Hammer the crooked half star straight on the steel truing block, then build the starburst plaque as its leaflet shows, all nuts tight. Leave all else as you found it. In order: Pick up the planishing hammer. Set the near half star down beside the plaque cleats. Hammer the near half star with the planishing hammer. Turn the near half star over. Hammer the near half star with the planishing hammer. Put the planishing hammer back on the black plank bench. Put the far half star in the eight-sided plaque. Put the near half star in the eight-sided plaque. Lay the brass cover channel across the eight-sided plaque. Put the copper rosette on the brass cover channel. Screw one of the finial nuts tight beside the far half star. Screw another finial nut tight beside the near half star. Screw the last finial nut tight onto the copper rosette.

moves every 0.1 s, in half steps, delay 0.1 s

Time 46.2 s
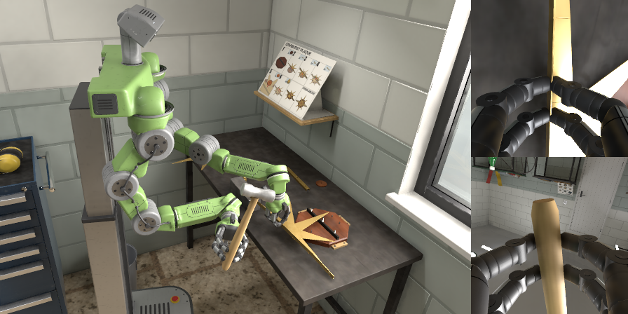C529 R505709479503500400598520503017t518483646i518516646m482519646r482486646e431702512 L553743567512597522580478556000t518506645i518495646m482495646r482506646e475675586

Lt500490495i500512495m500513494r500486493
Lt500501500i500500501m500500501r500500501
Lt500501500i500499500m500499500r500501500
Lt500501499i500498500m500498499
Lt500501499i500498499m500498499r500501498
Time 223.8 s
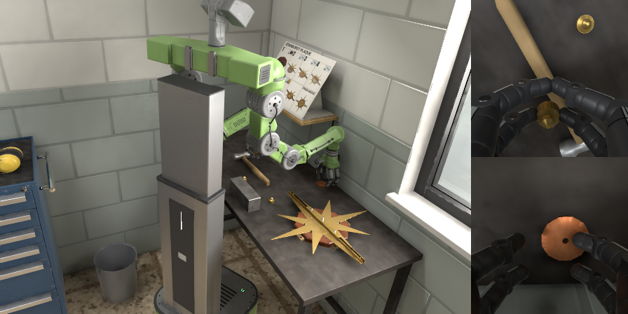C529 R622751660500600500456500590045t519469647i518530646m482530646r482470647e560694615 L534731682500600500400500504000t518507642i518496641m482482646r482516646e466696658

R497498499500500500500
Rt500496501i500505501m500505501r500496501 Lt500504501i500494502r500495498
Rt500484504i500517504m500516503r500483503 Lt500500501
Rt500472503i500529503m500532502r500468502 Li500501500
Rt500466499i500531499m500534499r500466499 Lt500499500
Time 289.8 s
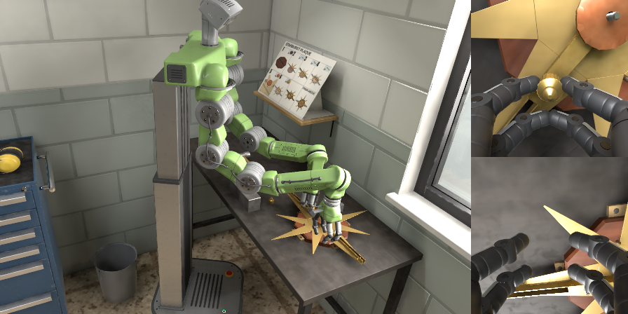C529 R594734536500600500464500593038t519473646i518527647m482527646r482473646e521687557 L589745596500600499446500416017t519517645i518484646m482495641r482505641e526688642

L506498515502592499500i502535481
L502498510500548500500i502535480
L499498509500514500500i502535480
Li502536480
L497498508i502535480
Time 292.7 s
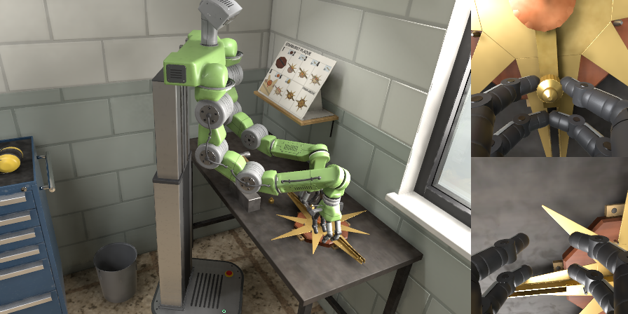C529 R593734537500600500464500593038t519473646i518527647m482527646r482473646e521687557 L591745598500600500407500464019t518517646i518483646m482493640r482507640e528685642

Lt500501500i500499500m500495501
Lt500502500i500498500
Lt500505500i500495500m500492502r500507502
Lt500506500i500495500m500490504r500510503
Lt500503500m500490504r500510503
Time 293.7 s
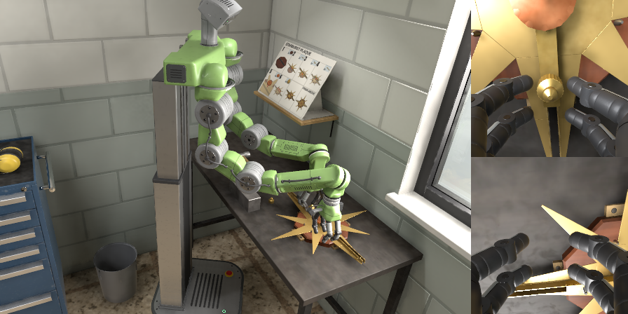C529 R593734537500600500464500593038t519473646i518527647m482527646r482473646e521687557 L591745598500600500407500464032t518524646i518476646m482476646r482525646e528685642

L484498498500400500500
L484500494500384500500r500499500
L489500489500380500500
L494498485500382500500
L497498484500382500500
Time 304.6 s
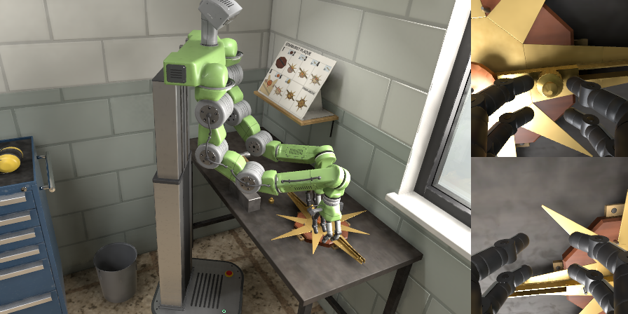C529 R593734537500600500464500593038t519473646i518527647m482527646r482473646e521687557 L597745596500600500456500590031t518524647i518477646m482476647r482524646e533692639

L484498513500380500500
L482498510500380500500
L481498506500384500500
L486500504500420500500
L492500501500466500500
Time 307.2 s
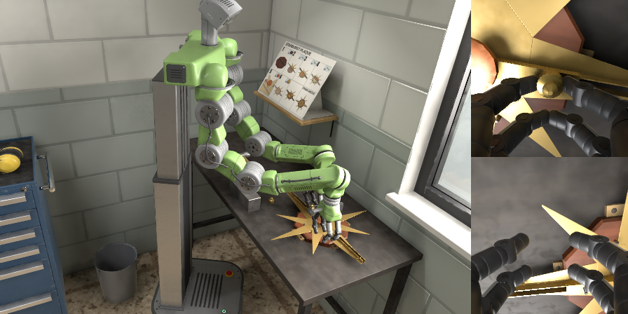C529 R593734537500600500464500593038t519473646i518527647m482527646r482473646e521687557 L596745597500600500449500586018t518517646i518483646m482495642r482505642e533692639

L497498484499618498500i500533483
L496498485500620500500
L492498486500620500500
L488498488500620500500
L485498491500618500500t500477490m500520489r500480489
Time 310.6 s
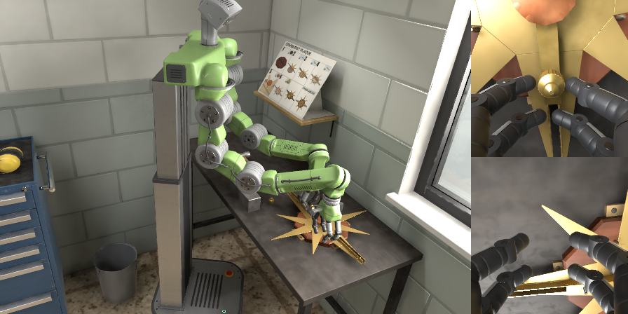C529 R593734537500600500464500593038t519473646i518527647m482527646r482473646e521687557 L591745599500600500407500464030t518524647i518478647m482488644r482513644e527686642

Lm500494501r500506501
Lt500499500m500497501
L498498501500498500500
L493498499500462500500m500499500
L487500495500416500500
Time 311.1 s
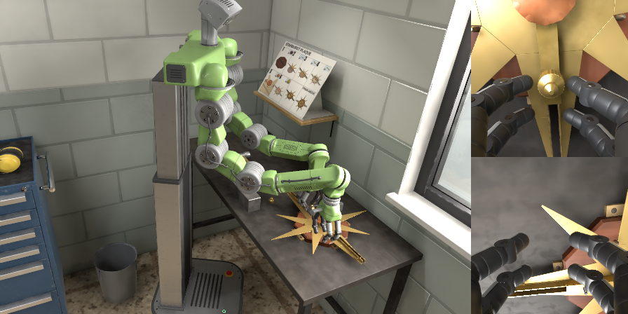C529 R593734537500600500464500593038t519473646i518527647m482527646r482473646e521687557 L591745599500600500407500464033t519524647i518476647m482477647r482523646e527686642

L485500489500390500500
L487498486500382500500
L492498486500380500500
L494498485500380500500
L497498484500382500500
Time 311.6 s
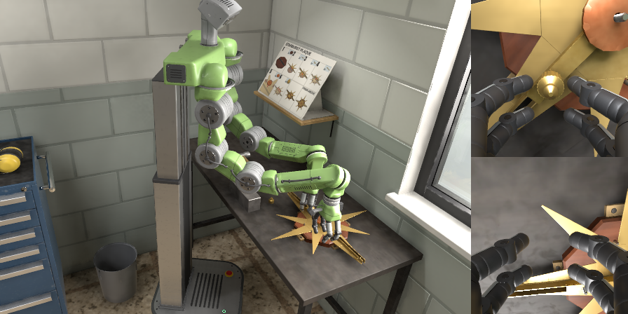C529 R593734537500600500464500593038t519473646i518527647m482527646r482473646e521687557 L588745596500600500472500404033t519524647i518476647m482477646r482523646e526688641

L501498482500382500500
L504498485500380500500
L508498488499380498500
L511498491499382498500
L515498494500382500500
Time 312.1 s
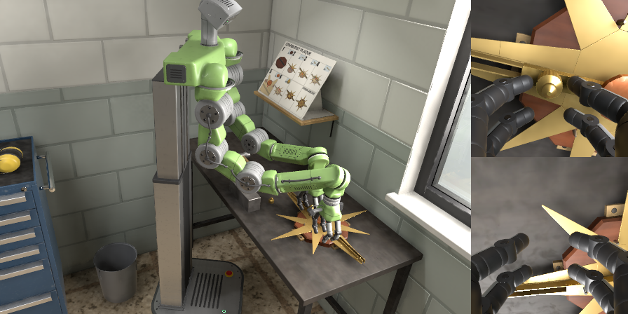C529 R593734537500600500464500593038t519473646i518527647m482527646r482473646e521687557 L589745591500600500571500430033t519524647i518476647m482476646r482523646e528690638

L516498497498382501500
L515500500500380500500
L515500504500380500500
L517498508499380498500
L514496512499382498500
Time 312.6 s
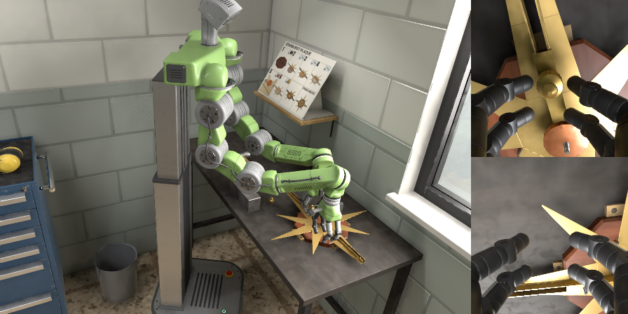C529 R593734537500600500464500593038t519473646i518527647m482527646r482473646e521687557 L594745590500600500595500530033t519524647i518476647m482476646r482523646e532689636

L511498515500382500500
L507498517500382500500
L504498520500382500500
L500498520498382501500
L498498520497380499500
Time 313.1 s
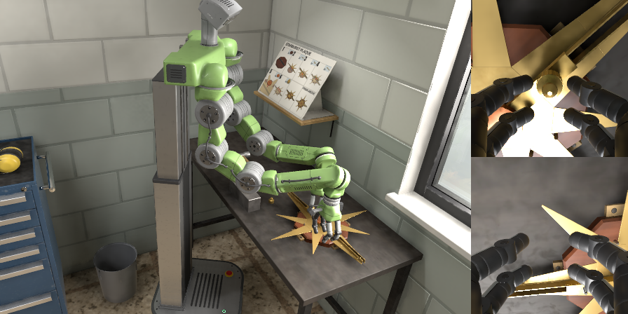C529 R593734537500600500464500593038t519473646i518527647m482527646r482473646e521687557 L597745594500600500520500598033t519524647i518476647m482476646r482523646e534691637

L493500520500382500500
L490500517500382500500
L487500514500382500500
L484500513500382500500
L482498510500382500500
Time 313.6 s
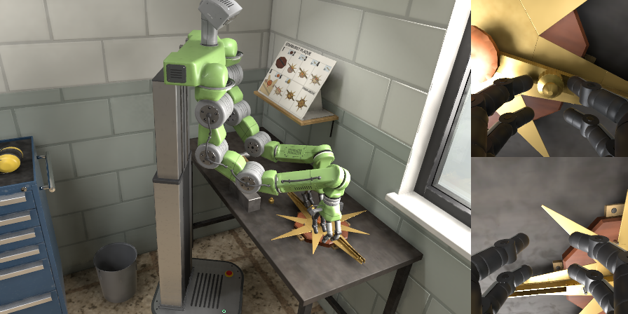C529 R593734537500600500464500593038t519473646i518527647m482527646r482473646e521687557 L595745598500600500423500564032t519524647i518476647m482476646r482523646e531694640

L481498506500384500500
L484498503500420500500
L493498503500464500500
hold
hold
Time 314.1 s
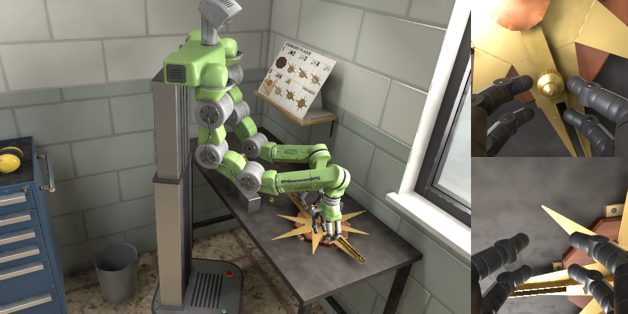C529 R593734537500600500464500593038t519473646i518527647m482527646r482473646e521687557 L592745599500600500400500491033t519524647i518476647m482476646r482523646e529696641

L498500501t500498500i500502500m500501500r500499500
Lt500492500i500507500m500507500r500494500
Lt500488500i500512500m500511500r500489500
Lt500497499i500504499m500504499r500496499
Lt500488494i500517492m500515493r500485493
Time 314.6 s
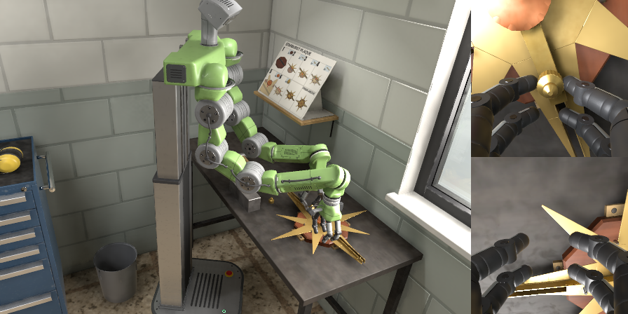C529 R593734537500600500464500593038t519473646i518527647m482527646r482473646e521687557 L592745599500600500400500490022t519519648i518481647m482484646r482516646e529696641

Lt500475486i500535479m500530482r500470482
Lt500466480i500545469m500538473r500462473
Lm500529480r500471480
L500496504500504500500t499465480i500546469m500531479r500469480
L506496504500538500500
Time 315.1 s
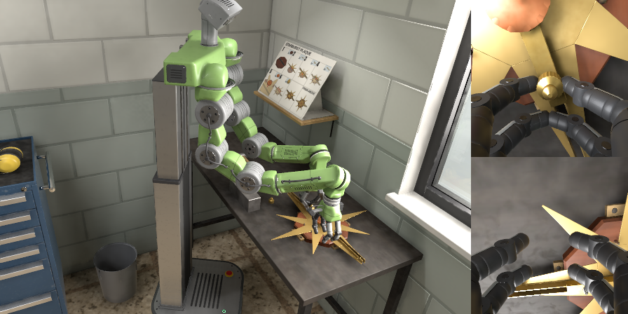C529 R593734537500600500464500593038t519473646i518527647m482527646r482473646e521687557 L592746598500600500400500491018t519517645i518483645m482495640r482505640e529696641

L513496505499582498500t499467481r500470479
L517496504499610498500
L518496501500620500500
L516496497500620500500
L515496496499620498500
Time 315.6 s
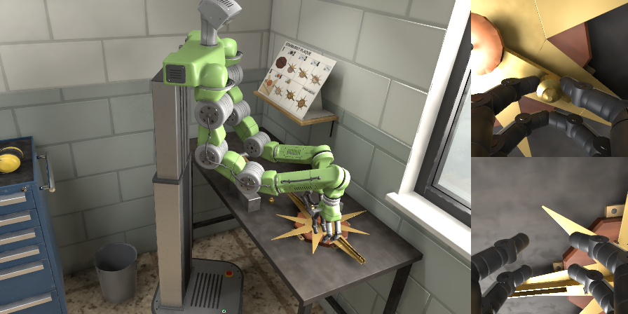C529 R593734537500600500464500593038t519473646i518527647m482527646r482473646e520687557 L595746597499600500424499565015t519515645i518484645m482495641r482504641e531694640

L513496490499620498500
L511496489499618498500
L507496486499620498500
L504496485499620498500
L499496483499620498500
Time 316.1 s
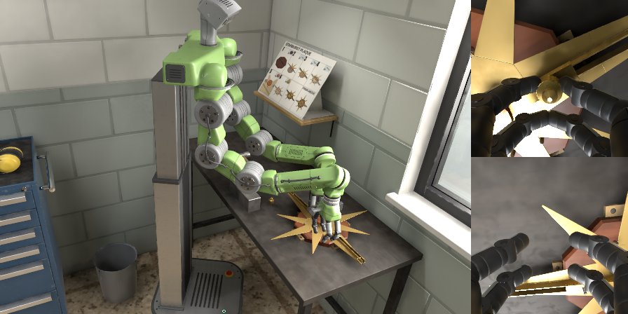C529 R593734537500600500464500593038t519473646i518527647m482527646r482473646e521687557 L596746594499600500521500598015t519515645i518485645m482495641r482504641e533691638

L497496484499618498500
L493496483499620498500
L489496485499620498500
L485496489499620498500
L483496490497622499500
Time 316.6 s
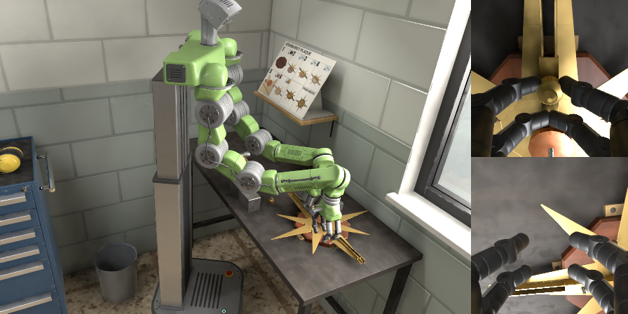C529 R593734537500600500464500593038t519473646i518527647m482527646r482473646e521687557 L594746592500600501592500540015t519515645i518485645m482495641r482504641e532690637

L481496495498622501500
L480496498500620500500
L478496501500620500500
L480496504500620500500
L477496503499622503500
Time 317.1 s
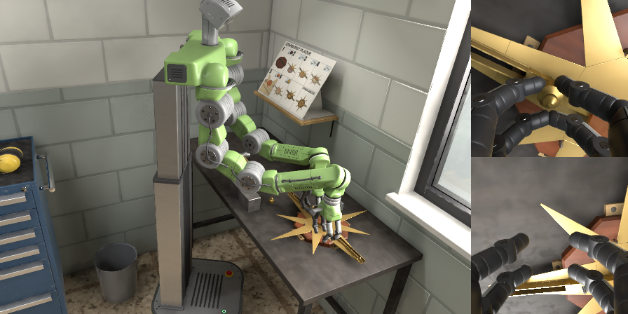C529 R594734537500600500464500593038t519473646i518527647m482527646r482473646e521687557 L591746594501600501572500431003t520510643i518491643m482495641r482504641e529690638

L474494500499620503500t498476485i500535475m500532478r500468478
L472494501499620503500t499480489i500527482m500530481r500471481
L475494502499618503500t499482490i500525484m500528483r500473483
L476498499501584502500t498511505i500492505m500493504r500508505
L477502497501538502500t497505503i500508497m500506499r500494499
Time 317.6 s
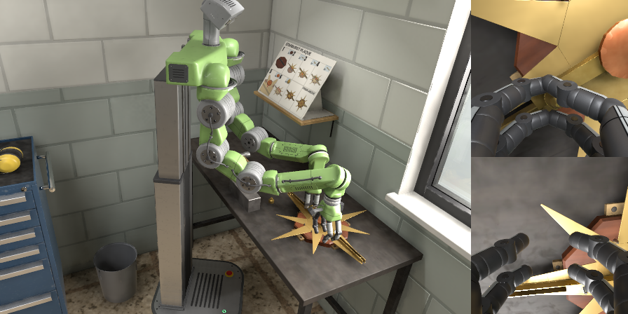C529 R594734537500600500464500593038t519473646i518527647m482527646r482473646e520687557 L591745597502600500478500402000t522498639i518494643m482495642r482505642e527689641

Lt496500501i500519491m500515493r500485493
Lt496504502i500515493m500512494r500488494
L496496500500500500500t496502502i500516493m500512495r500488495
Li500517493
L492498501t497502502i500515493
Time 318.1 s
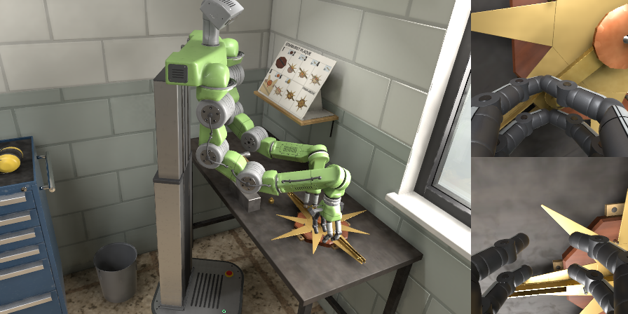C529 R594734537500600500464500593038t519473646i518527647m482527646r482473646e520687557 L592745597502600500472501404000t521499640i518491646m482494644r482506644e527688641

hold
Li500516491
L490500498t499516506i500495500m500491502r500509502
Lt499523506i500488501m500485503r500515503
L489500494499500503500t499529506i500485500m500481502r500519502
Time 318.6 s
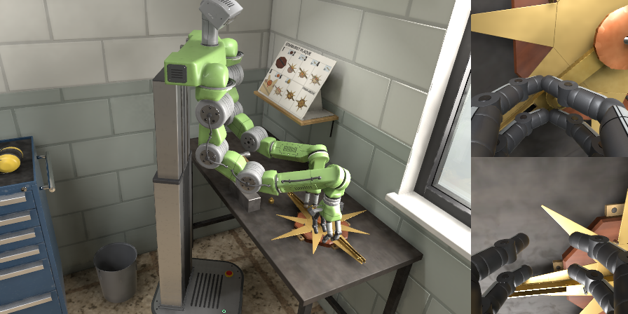C529 R594734537500600500464500593038t519473646i518527647m482527646r482473646e520687557 L592745597503600501471501404000t521500641i518488647m482491645r482509645e527688641

L487502490t498530506m500487501r500513501
L484506487501502506500t498530506
L494502492500502504500t497513502i500498500
L499498494t499497500
Lt500491500
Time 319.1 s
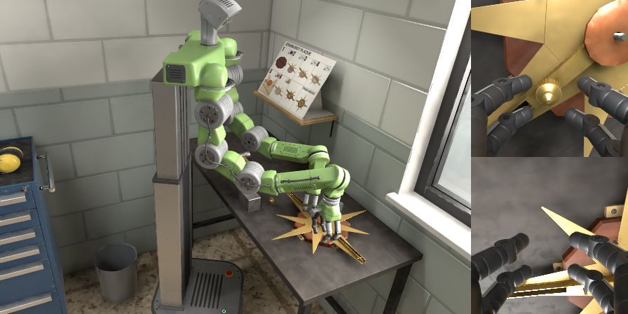C529 R593734537500600500464500593038t519473646i518527647m482527646r482473646e520687557 L590745595500600500471500404044t518535647i518475647m482475647r482525647e528687640

L496500502500490500500t501492499
L489498500500464500500
L483498496500442500500t500498500
L482498494500432500500
L485498496500442500500
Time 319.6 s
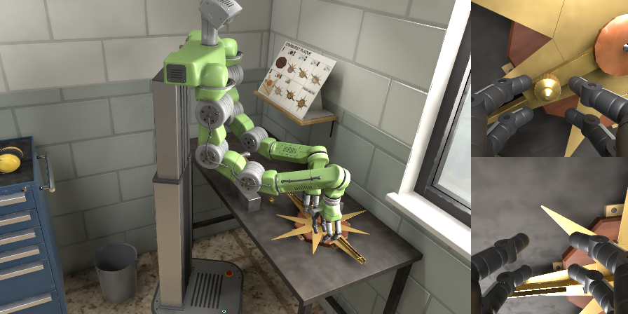C529 R593734537500600500464500593038t519473646i518527647m482527646r482473646e521687557 L589745594499600500494500400034t519525647i518475647m482475647r482525647e527688640

L491498499500468500500
hold
hold
Lt500497500i500502500m500502500r500498500
Lt500492500i500508500m500508500r500493500
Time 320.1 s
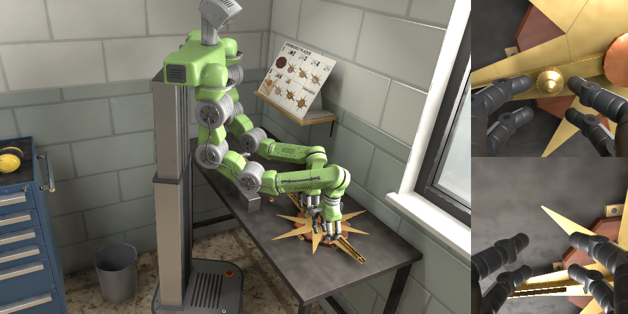C529 R593734537500600500464500593038t519473646i518527647m482527646r482473646e521687557 L587745593499600500520500402034t519524647i518475647m482475647r482525647e526689640

Lt500492500i500509500m500509500r500491500
Lt500492497i500512496m500512496r500488496
Lt500481491i500527487m500526487r500473487
Lt500469482i500541473m500538475r500462475
Lt500466480i500545469m500534476r500466476
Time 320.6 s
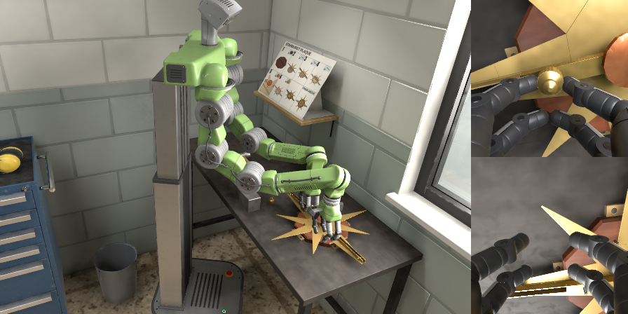C529 R593734537500600500464500593038t519473646i518527647m482527646r482473646e521687557 L587745593499600500520500402019t519517646i518483646m482492642r482508642e526689640

Lt500465480i500546469m500532478
Lt500466480
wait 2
L500496504499510498500
L499496507499526498500
L499496507499534498500
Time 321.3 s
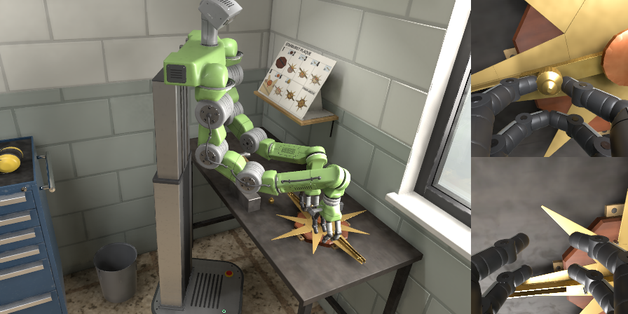C529 R593734537500600500464500593038t519473646i518527647m482527646r482473646e521687557 L587745593499600500515500401017t519516646i518483645m482496641r482505640e526689640

L499496507500536500500t500467481i500545470m500530479r500469479
L499496509500538500500
L499496509500538500500
L499496507499526498500
L499498503499512498500t498468481i500544471m500530479r500470479
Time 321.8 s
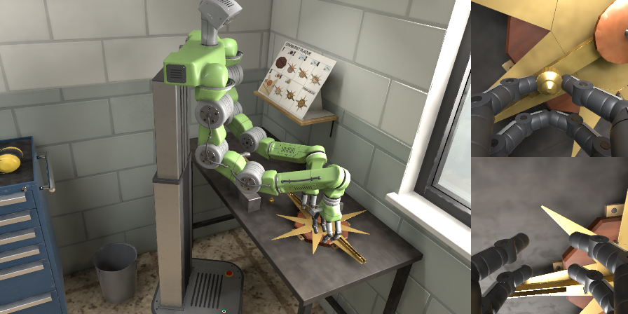C529 R593734537500600500464500593038t519473646i518527647m482527646r482473646e521687557 L587745595499600500484500401017t520516646i518483645m482495641r482505641e526689641

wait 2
Lt498468482i501544472m500529480r500471480
hold
L498496501
Li501544472
Li501543472
Lt498469482i501543472
Li502543472
Li502543472
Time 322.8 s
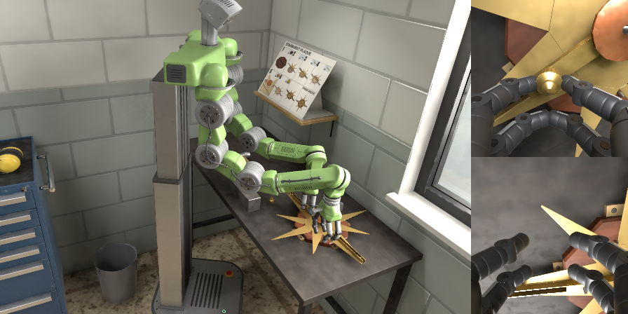C529 R593734537500600500464500593038t519473646i518527647m482527646r482473646e521687557 L587745595500600500482500402017t520516646i518483646m482495641r482505641e526689641

L498496501500508500500i502544472
L497496503500522500500i502544472
L498496505500534500500i502544472
L498496505500540500500i502544472
L500496504499542498500i502544471
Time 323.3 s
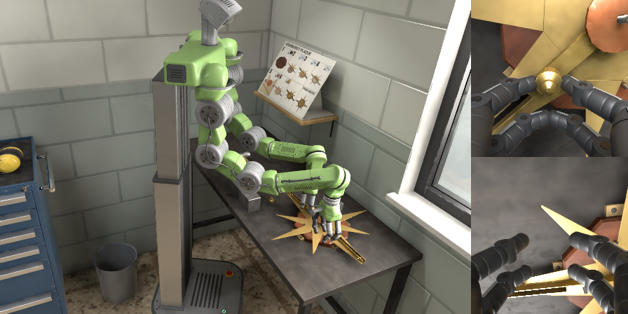C529 R593734537500600500464500593038t519473646i518527647m482527646r482473646e521687557 L587745596499600500467500406018t520516646i518483646m482495641r482505641e526688641

L500496504497542499500i502544471
L500496504498540501500i502544471
L500496504500542500500i502544471
L504496500499536498500t500471484i503544471
Lt500473485i503543472m500528481r500472481
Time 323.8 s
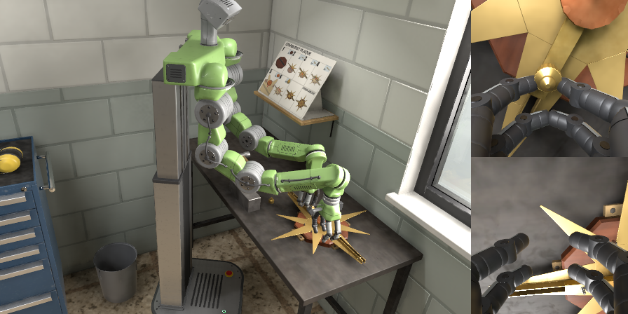C529 R593734537500600500464500593038t519473646i518527647m482527646r482473646e521687557 L587745598499600500439500421015t518513645i518483646m482495641r482505641e526687642

Li502543472
Lt500474486i502543473
L502496495i502543473r500473482
Lt501471483i502546468m500531478r500469478
L504496494i502547467m500532477r500468477
L506496493500504500500t500470483i502547467
L507496491499508498500i502547467
L507496491499514498500i502547467
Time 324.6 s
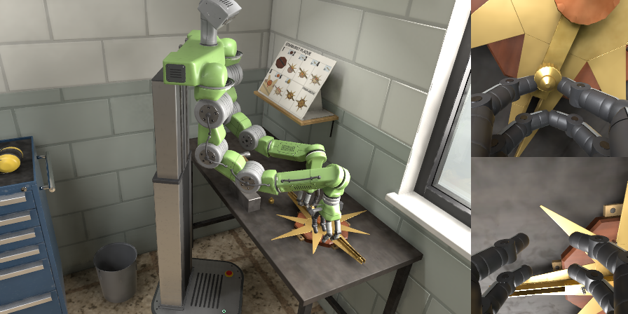C529 R593734537500600500464500593038t519473646i518527647m482527646r482473646e521687557 L588745598499600500433500426015t518513645i518483646m482495641r482505641e526687642

L507496491497518499500t501470481i500547468
L509496490497520499500
L509496490499522498500
L509496490499522498500
L510496487499518498500
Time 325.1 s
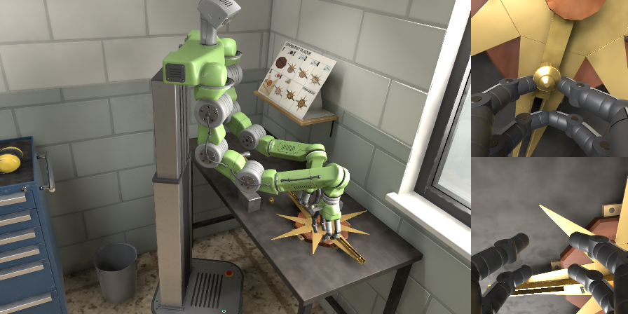C529 R593733538500600500464500593038t519473646i518527647m482527646r482473646e521687557 L588745599499600500424500435015t519513645i518482646m482495641r482505641e526687642

L509496485497514499500
hold
hold
L505496487499506498500t499473485i500542474m500528481r500472481
L504496489t500488495i500520493m500513494r500487494
